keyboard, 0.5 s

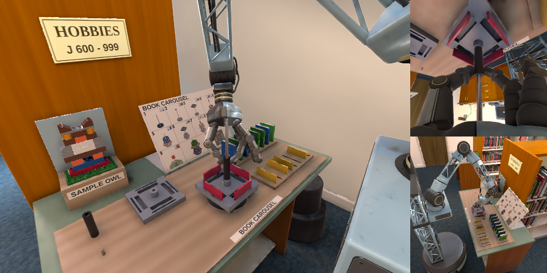R 53 342 549, 0 86 -52, 100 -4 -6, 15, tips 0 -20 175, 30 95 177, 0 18 177, -30 94 177. Camera 499, -2 43 90, 100 5 0

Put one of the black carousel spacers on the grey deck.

> r1 z5 thumb 0 -12 3 middle 0 17 6
